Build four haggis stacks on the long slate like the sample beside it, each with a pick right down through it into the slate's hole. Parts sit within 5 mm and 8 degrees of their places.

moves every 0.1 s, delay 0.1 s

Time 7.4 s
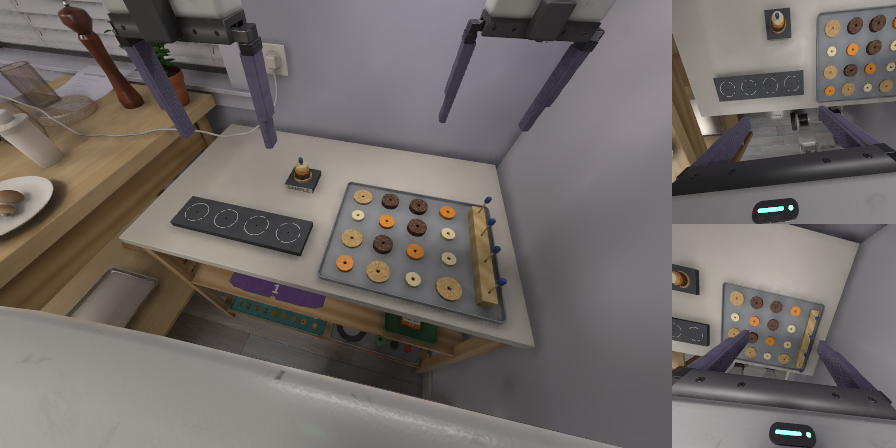C553 R564559351500600500598500481128e586504280 L457554331500600500598500481128e395499290 E511553

hold
B496500501
B484500505
B469500509
B456499513
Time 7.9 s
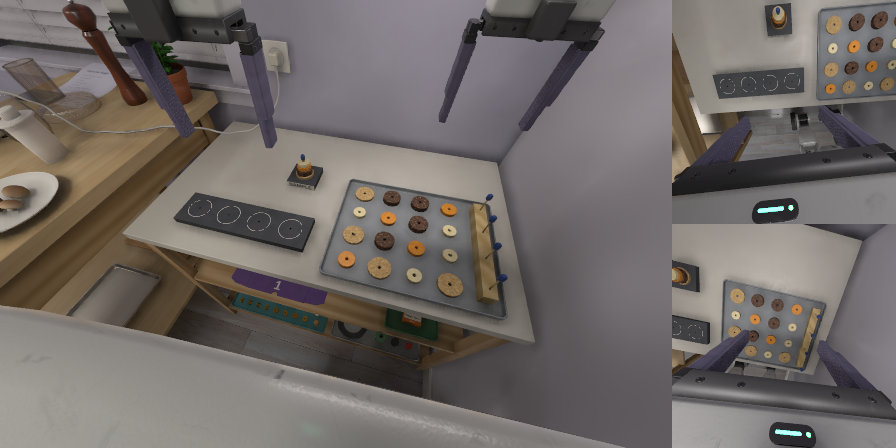C553 R564559351500600499598500481128e587504280 L457554331500600499598500481128e395499292 E511553

B448499516
B444499517
B446500516
B453500514
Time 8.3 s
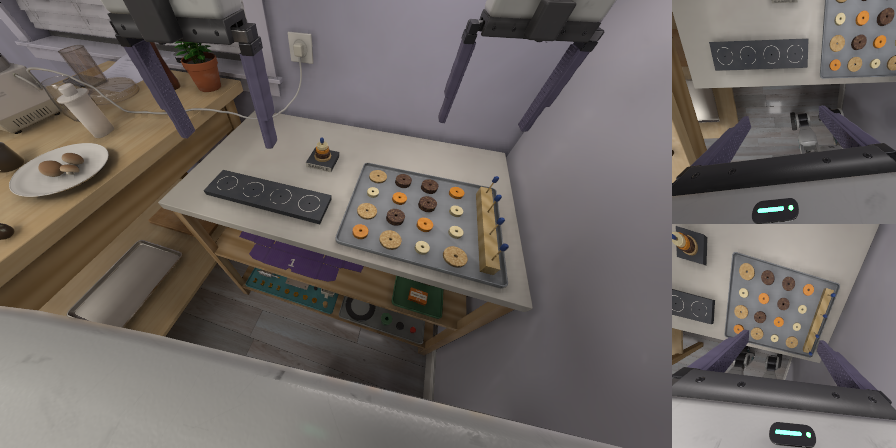C553 R564559351500600500598500481128e587504283 L457554331500600500598500481128e396499294 E511553

B464499511
B477499507
hold
B501500504
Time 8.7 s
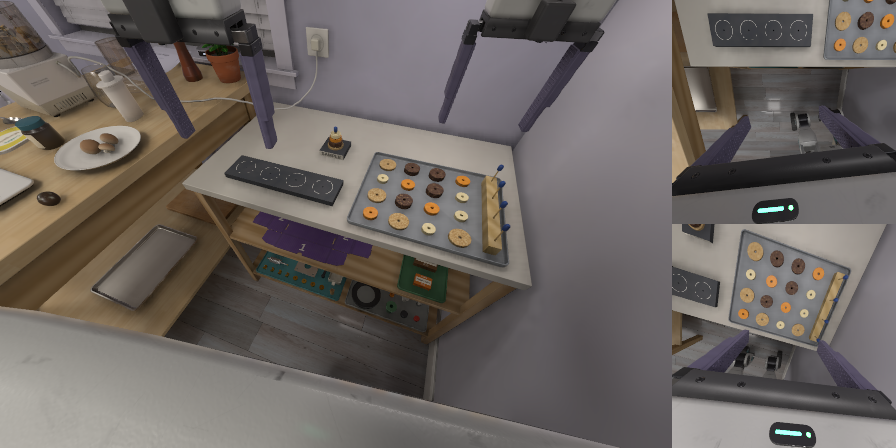C553 R564558351500600500598500481128e587504281 L457554331500600500598500481128e395499291 E511553

B504500511
B503500518
B503501525
R499500500 L499500499 B504501532
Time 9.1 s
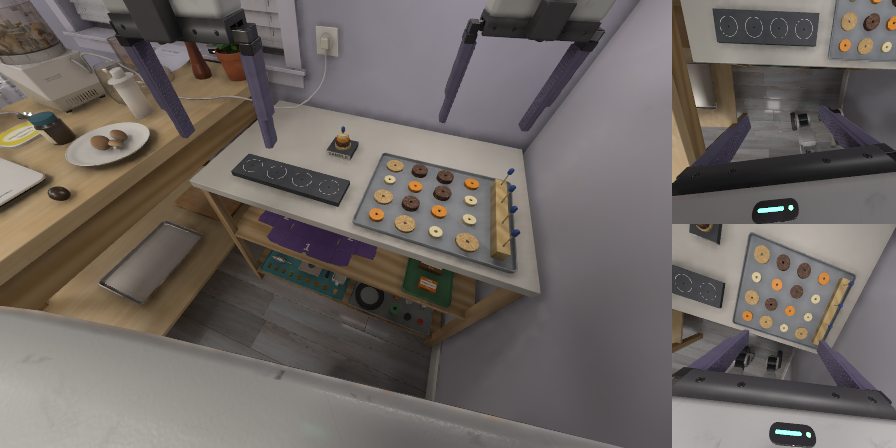C553 R564559351500600500598500481128e587504279 L457554331500600500598500481128e396499291 E511553

B505500539
R499500501 B506500545
B506500551
R499500500 L499500500 B507500556
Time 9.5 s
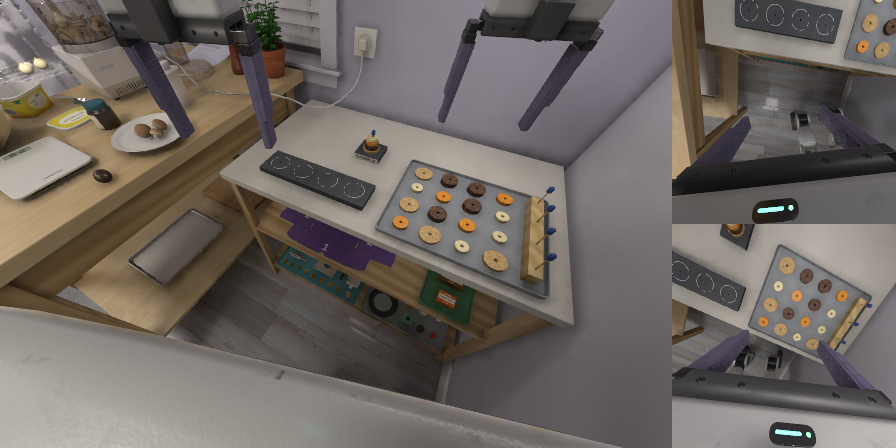C553 R564559351500600500598500481128e587504278 L457554331500600500598500481128e396499292 E511553

B508501561
B509501566
R499500500 B510501570
B510500573
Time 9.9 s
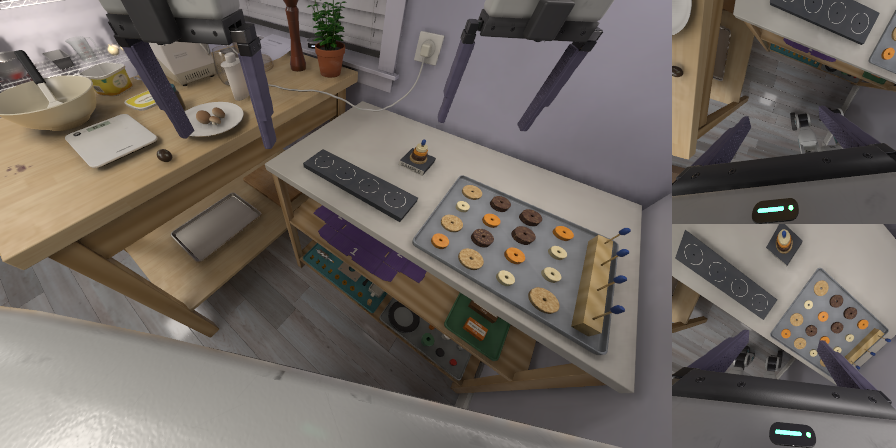C553 R564559351500600500598500481128e588504277 L457554331500600500598500481128e397499292 E511553

B511500576
B511501578
L499500500 B511501580
B511501581
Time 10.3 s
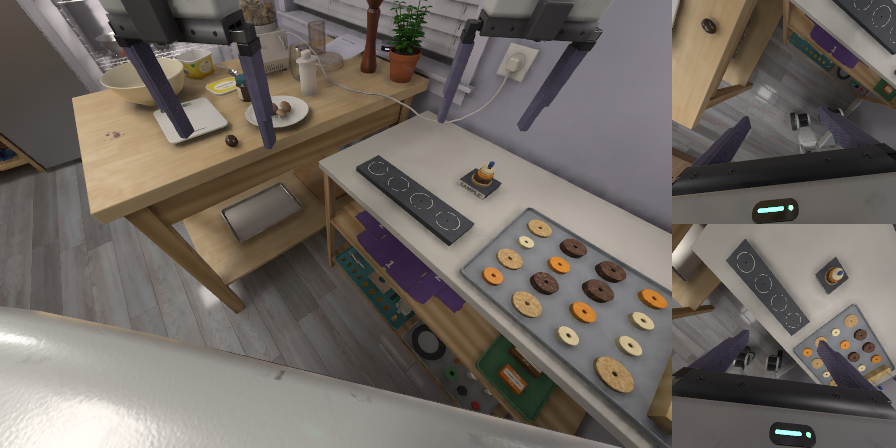C553 R564559351500600500598500481128e588504277 L457554331500600500598500481128e397499293 E511553

B511501582
R500500500 B511501582
B511501581
B511501579
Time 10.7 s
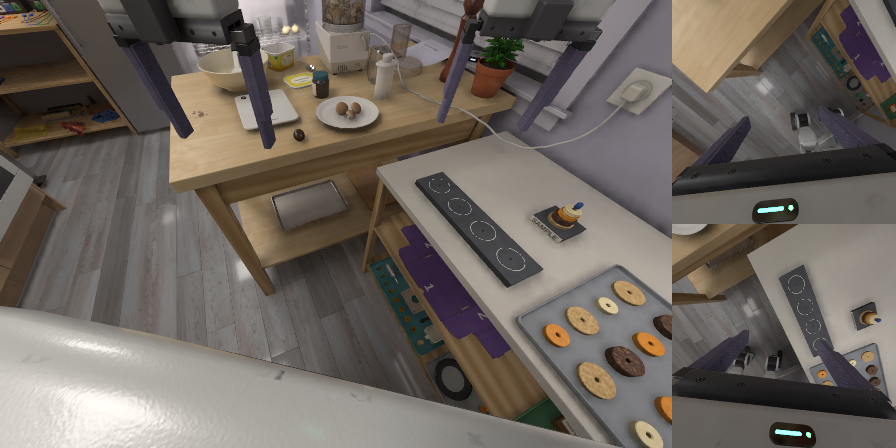C553 R564559351500600500598500481128e588504277 L457554331500600500598500481128e397499293 E511553

B511501576
B510500574
B510500571
B509501567
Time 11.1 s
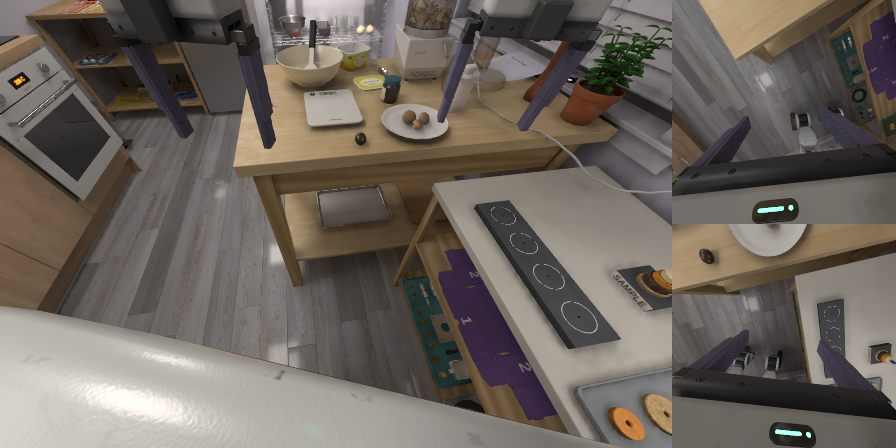C553 R564559351500600500598500481128e587504277 L457554331500600500598500481128e396499292 E511553

B508501562
L500500500 B508500558
B508500553
R501500500 B507500547
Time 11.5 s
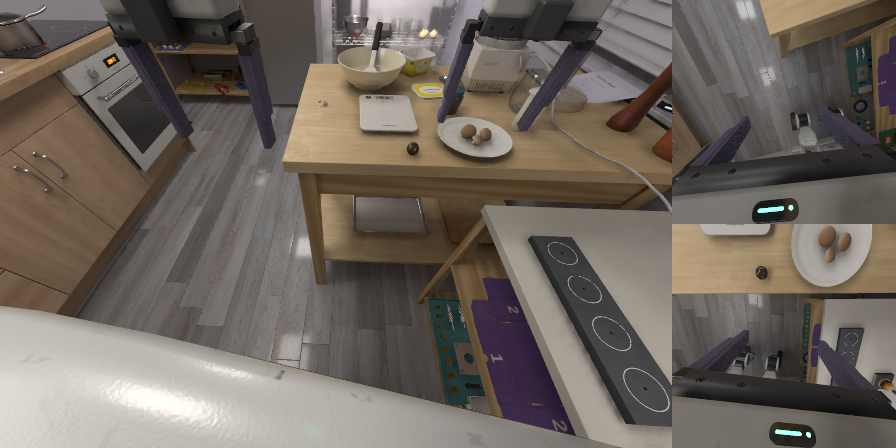C553 R564559351500600500598500481128e587504278 L457554331500600500598500481128e396499292 E511553

R501500500 L501500500 B505500540
B504500534
B504500527
R501500500 B503500521
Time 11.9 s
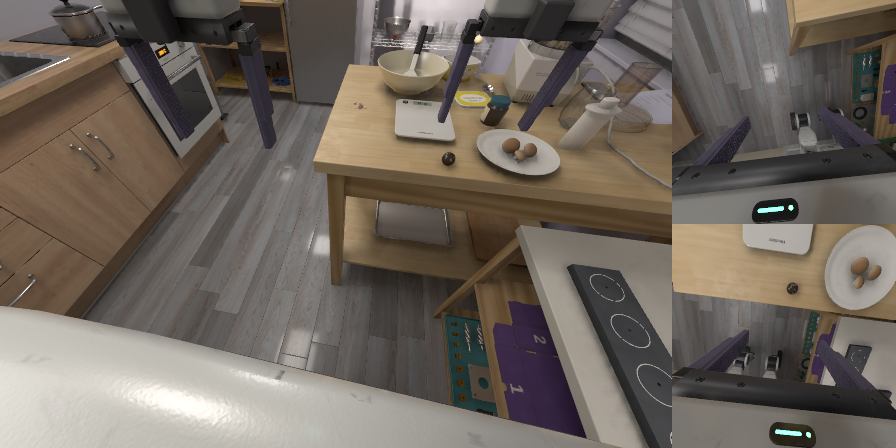C553 R564559351500600500598500481128e587504279 L457554331500600500598500481128e395499291 E511553

B502500514
R501500499 L501500500
B501500498
B503500489
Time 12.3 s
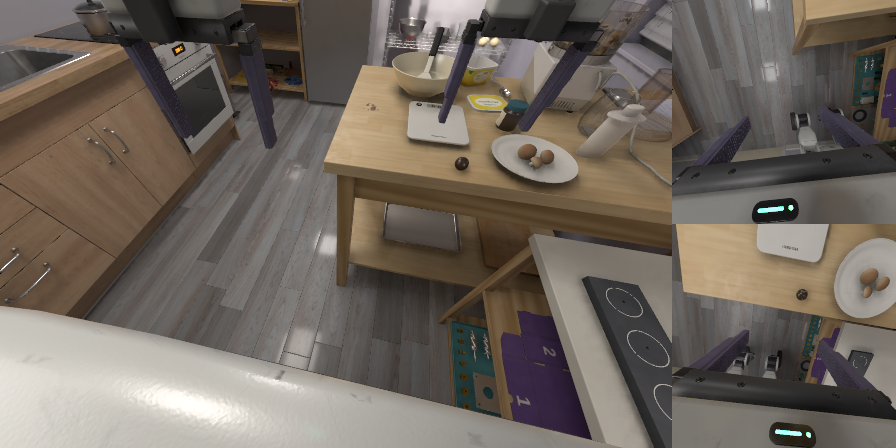C553 R564559351500600500598500481128e586504280 L457554331500600500598500481128e395499290 E511553

B506500479
R501500501 B509500469
L501500501 B511500460
R501500500 B513500451
